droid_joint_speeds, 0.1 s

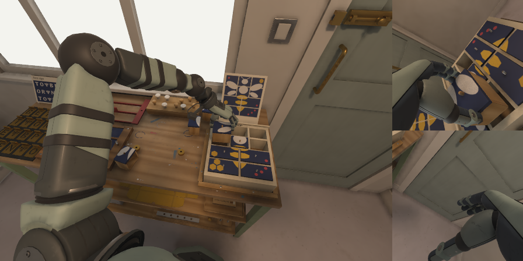R joints 153 -12 -61 123 -57 -9 -17, 430 -357 262, 0 0 -100, 100 0 0, 81, tips 13 -10 103, 18 89 104, 3 90 105, -11 90 102. L joints 131 24 18 90 -13 -33 -75, 557 131 158, 7 -5 -100, -28 96 -7, 65, tips 13 -1 105, 20 -78 106, 5 -78 105, -8 -36 47. Torso joints 699. Base. Head 26 49. Camera 125 34 630, 59 29 -75, 44 -90 0

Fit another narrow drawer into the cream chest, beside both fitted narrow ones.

[0.00, 0.01, 0.00, 0.00, 0.00, 0.00, -0.01, 0.00, 0.000, 0.000, 0.000, 0.000, 0.000, 0.000, 0.000, 0.000, 0.000, 0.000, 0.000, 0.000, -0.02, 0.05, -0.04, 0.07, -0.08, 0.11, -0.14, 0.39, -0.010, 0.010, 0.010, -0.005, -0.019, 0.007, 0.000, 0.000, 0.000, 0.000, 0.000, 0.000, 0.000, 0.000, 0.000, 0.00, 0.00, 0.00]
